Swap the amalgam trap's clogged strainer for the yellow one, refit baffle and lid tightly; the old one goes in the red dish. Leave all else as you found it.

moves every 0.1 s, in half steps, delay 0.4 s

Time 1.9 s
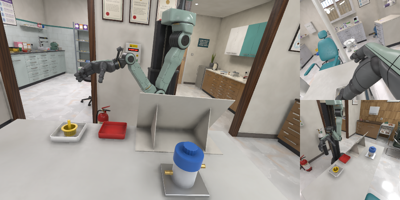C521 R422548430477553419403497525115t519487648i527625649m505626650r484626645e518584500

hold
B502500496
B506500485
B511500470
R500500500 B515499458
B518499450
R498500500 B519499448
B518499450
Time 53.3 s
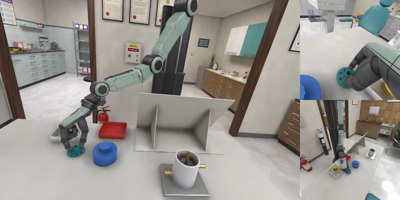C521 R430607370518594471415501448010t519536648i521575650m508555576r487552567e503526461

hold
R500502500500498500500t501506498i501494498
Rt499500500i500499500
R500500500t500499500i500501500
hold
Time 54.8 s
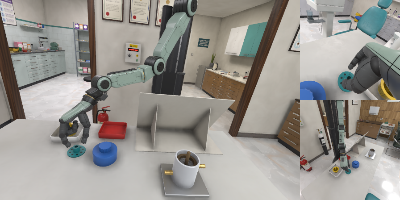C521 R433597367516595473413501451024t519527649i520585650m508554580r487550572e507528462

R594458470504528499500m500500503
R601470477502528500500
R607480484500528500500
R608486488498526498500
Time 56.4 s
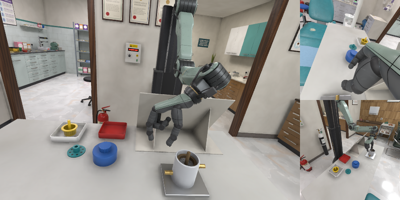C521 R516572348489595471406500535025t520526649i520587651m508552589r487549579e548526444

R527504500
hold
hold
hold
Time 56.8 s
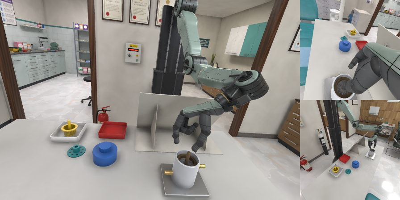C521 R537574348482594471416500554025t520526649i520587651m508552589r487549579e558518435

R497510495t500502500i500496499
R496520493t500505500i501493500
R496524493
R497526495t499504500i500495500
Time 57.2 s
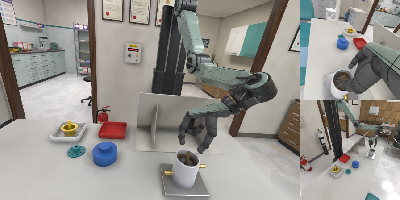C521 R540574348481594472418500557025t520526649i520587651m508552589r487549579e559516433

R498524498t500504500i500494500
R500518500t500504500i500494500
R500510500t500504500i501494500
Rt500504500i501494500
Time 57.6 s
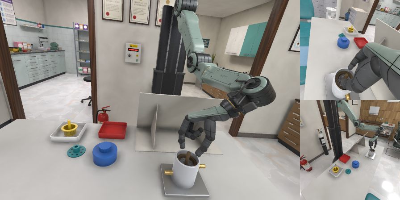C521 R539578347481594472418500557018t520529649i521581650m508552589r487549579e559515432

Rt500504500i501494500
Rt500504500i501494500
Rt500505500i501494500
Rt500505500i500499500
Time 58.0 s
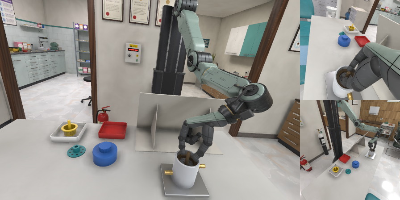C521 R539582346481594472418500557010t520534649i521574650m508552589r487549579e559514431

Rt500505500
Rt500504499i501493498m500500499
Rt501507497i502487496m500500497r500500497
Rt501511496i503483494m500500496r500500496
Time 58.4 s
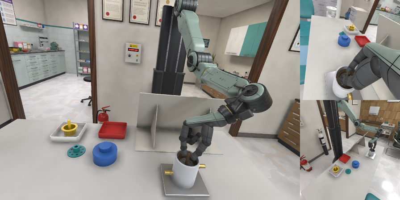C521 R539582346481594472418500557002t520539649i522568651m508552589r487549579e559514431

R500496500m500500496
R500474500500498498500t501513496i502486495m500500496r500500497
R500452500500494500500m500500496r500500497
R500438500500492500500m500500496r500500497
R497432503500492500500m500500496r500501497
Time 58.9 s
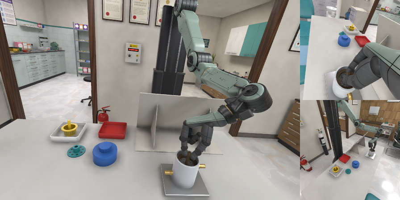C521 R539582346481594472418500557000t520540648i522566650m508552587r487549577e559514431

R481432504500490500500m500500496r500501497
R459438509500486500500
R430450516500484502500m500501497r500501497
R406464521500482502500
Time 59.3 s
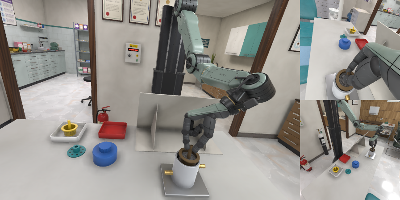C521 R539573346483594471415501553000t519541648i522566650m508553582r487549573e559517434

R397472526500480500500
R398476528500480500500t503513496r500501499
R398484530498482502500
R398490531498484502500
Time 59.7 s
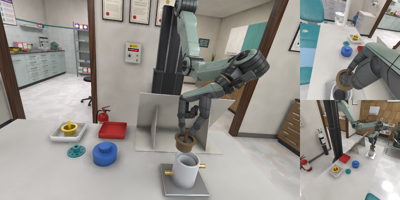C521 R531559348486594470410501544000t519541648i522566650m508553577r487550570e554522439

R399496535500484502500
R400502537500486502500
R400506539498486502500
R403506541498486502500
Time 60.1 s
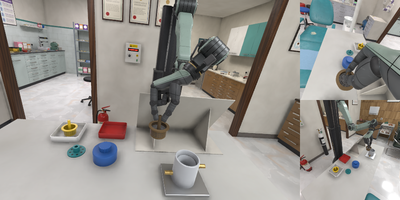C521 R508554354491594468405501530000t519541648i522566651m508554576r487551568e544529448

R406512548498484502500
R414520555500484500500
R427530566500484500500
R439540575498484502500
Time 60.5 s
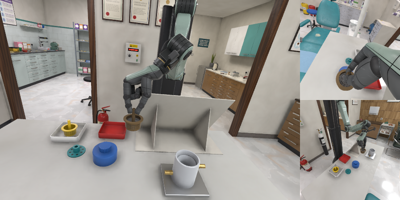C521 R486554362495594467402501518000t519541648i522566651m508554576r487551568e535533458

R460550583498486502500
R477554587500486502500
R489558587500486500500
R495562585498488500500
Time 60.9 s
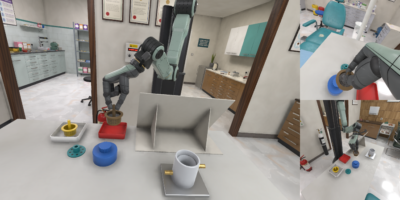C521 R467558374500594467400502505000t519541648i522566651m508554576r487551568e530537469

R498560582500488502500
R499556576500490502500
R498548554500492500500
R501540531
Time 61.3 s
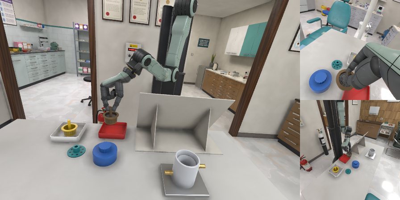C521 R460570393503594467400501493000t519541648i522566651m508554576r487551568e535542487

R501522512500498500500
hold
hold
hold
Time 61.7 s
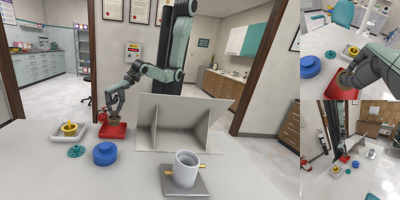C521 R460583409506594467401501485000t519541648i522566651m508554576r487551568e543543500

R498514498
R495530497
R498534498
R500532498
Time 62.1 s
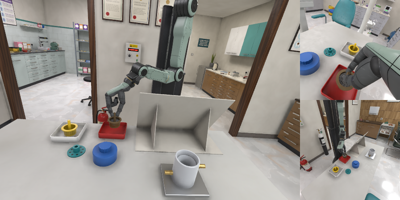C521 R460586411506594467401501484000t519541648i522566651m508554576r487551568e545543501

R500526500
R500516502
R500508502
hold
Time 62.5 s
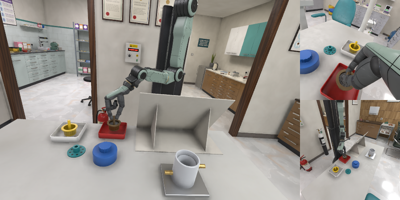C521 R459591410506594467401501484000t519541648i522566651m508554576r487551568e544543501

hold
Rt502506499i501493498
R500500500500498500500t499500500i500499500
Rt500499500i500501500
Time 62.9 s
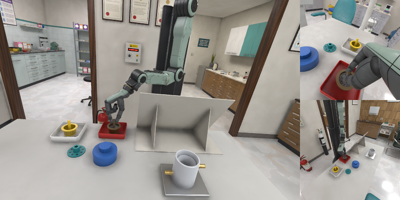C521 R459595410506594467401501484000t519541648i522566650m508554576r487551568e544543501

R500500500
Rt500500499i500501500
R500494498t500499500
R494474499500502500500t500495500i499505499m500500501r500500501
R483458498500506500500t500490500i498512499m500498504r500498505
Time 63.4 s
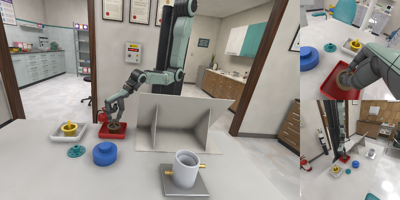C521 R459595410506594467401501483002t519539649i522567651m508554576r487551568e544543501

R453468490500516500500t500489500i498514499m500499509r500499506
R422486483500524500500t500489500i498513500m500500506r500499507
R405496481500528500500i499509500m500500503r500499506
R401498482502532502500t500497500m500500503r500499505
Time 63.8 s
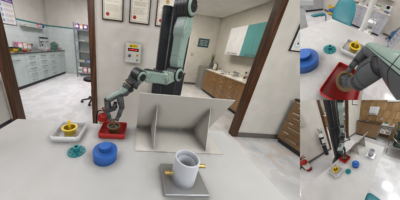C521 R458591410506594467401501485007t519536648i522570650m508554577r487551568e544543501

R401496482502532502500r500499503
R404494483500530502500t501502500
R408494484500530502500m500500503r500500501
R417496486500528502500
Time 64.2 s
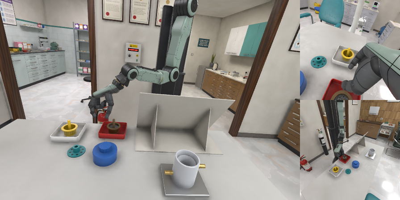C521 R441588407500594466400501503026t519524648i520586650m508552584r487549577e535542491

R436498488500522502500m500500503
R457498491500516502500
R479496497
hold
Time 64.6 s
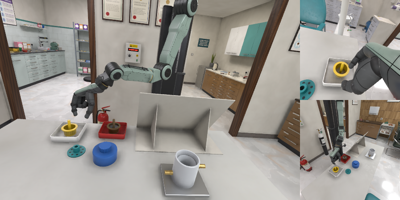C521 R420587403492594467403501526025t520525648i520587650m508552588r487549579e520537478

hold
hold
R496512491t500501500i500499500
R493522485t500504500i500496500
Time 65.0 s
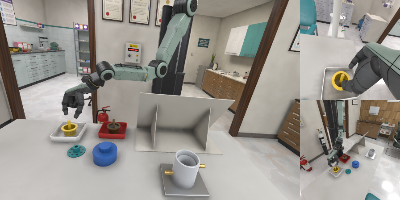C521 R411586402488594468406500535025t520526648i520587650m508552590r487549580e512533471

R494526485
R495526489t499504500i500496500
R499524494t499503500i500495500
R502520498498502500500t500503500
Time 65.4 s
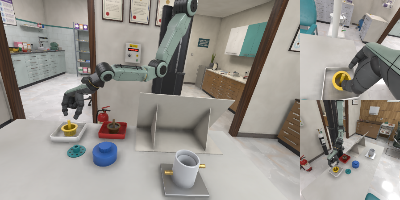C521 R411588400488594468406500535024t520526648i520587650m508552590r487549580e511533470

R500510500t500503500i500495500
R500502500500500500500t500503500i500495500
R500500500t500503500i501495500
Rt500504500i501495500
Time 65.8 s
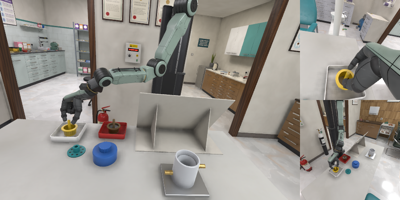C521 R410594398488594468406500535017t519531648i520581650m508552590r487549580e509531468

Rt500504500i501495500
Rt500504500i500495500
Rt500504500i500495500
Rt500504500i500495500
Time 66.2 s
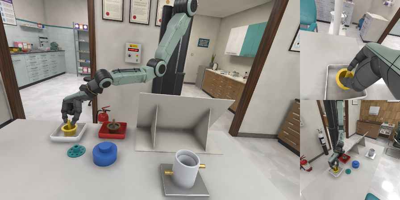C521 R410595398488594468407500535010t519534648i521575650m508552590r487549580e509531468

Rt500504500i501495500
Rt499500500i500499500
Rt500504499i501495498m500500499r500500499
Rt501509497i502490496m500499496r500500496
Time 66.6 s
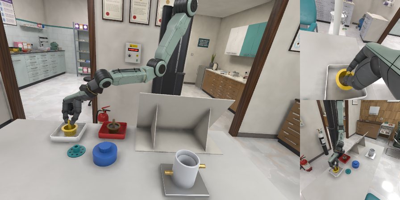C521 R410595398488594468407500535002t520539648i521569650m508552590r487549580e509531468

Rt501513496i502488495
Rm500500496r500500496
Ri502488496m500500496r500500497
Rm500500496r500500497
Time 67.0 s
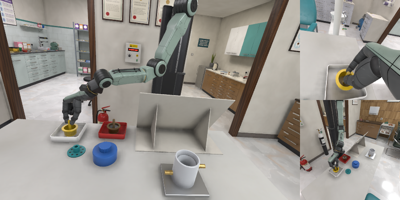C521 R410595398488594468407500535001t519540649i522567650m508552589r487549579e509531468

Rt502512496m500500496r500501497
R500494500
R500474500t503512497m500500496r500501497
R502450500500502500500
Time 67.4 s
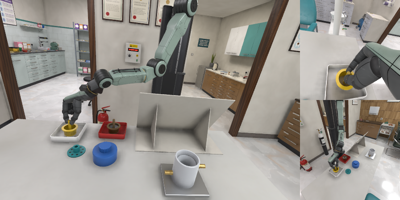C521 R410595398488594468407500535000t519541648i522567650m508552584r487549574e509531468

R512432491m500501497r500501497
R528426477500502500500
R550446458500504500500
R569468441502506500500m500501498r500501499
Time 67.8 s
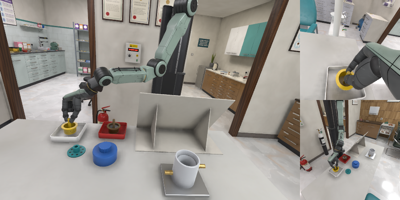C521 R410591398488594468407500536000t519541648i522567650m508552579r487550570e509531468

R577480433
R579480431500504500500
R580482437500504498500
R581482440500504498500
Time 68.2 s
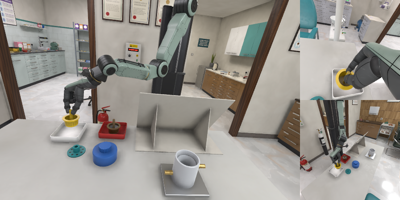C521 R418577392486594468408500538000t519542648i522567650m508553577r487551568e512532467

R583482442500504498500
R588484445500504500500t504512497
R591486448500504500500
R592486452500504498500
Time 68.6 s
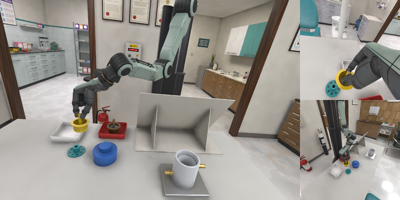C521 R435573377485594469409500542000t519542648i522567650m508554575r487552567e518531460

R593486456502504498500
R593488460502504498500
R594490462500506498500
R596490462
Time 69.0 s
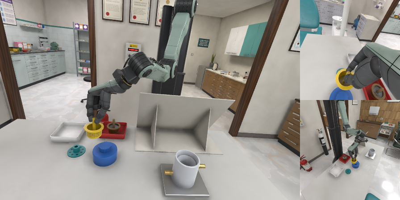C521 R455570365484594469411499545000t520542649i522567650m508554575r487552567e524529453

R599492465500504500500
R598492469502504500500
R599492473502504498500
R599496477500504498500
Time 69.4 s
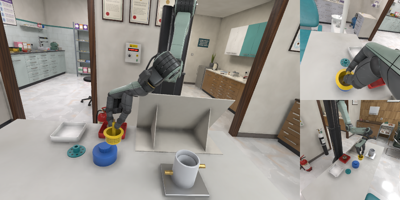C521 R476567357483594470413500549000t520542649i522567650m508554575r487552567e531527447

R600496481500504498500
R602498487500504498500
R603498491500504498500
R601500493502504500500
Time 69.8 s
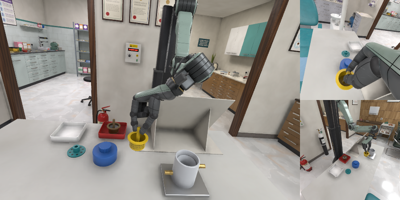C521 R498565350482594471414499551000t520542649i522567650m508554575r487552567e540524441

R599500494502504500500
R593502493500504498500
R567508495500504498500
R538514497
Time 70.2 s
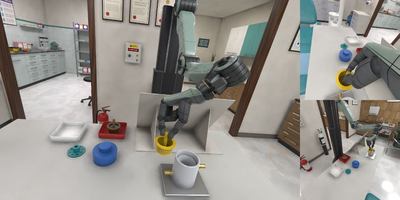C521 R521565347481594471416500554000t520542649i522567650m508554575r487552567e549520437

R516510498
hold
hold
hold
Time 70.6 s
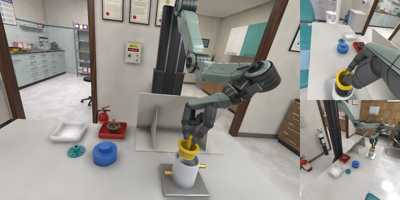C521 R538566346479594472418499557000t520542649i522567650m508554575r487552567e558516433

R500500502
R500512502
R497530503t504512496i501489496
R497542503
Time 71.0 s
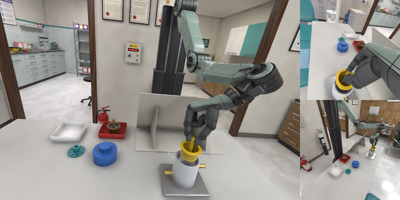C521 R539567346480594472418500557000t520542649i522567650m508554575r487552567e559515432

R498542502
R500536502
R500530500
R500526500
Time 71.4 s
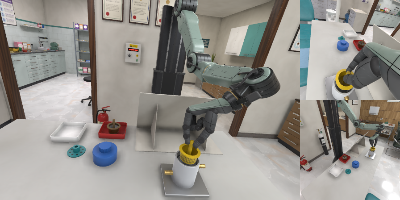C521 R539572347480594472418500557000t521542649i522567650m508554575r487552567e559515432

R500524500
R500518500t500512496i502488496
hold
hold
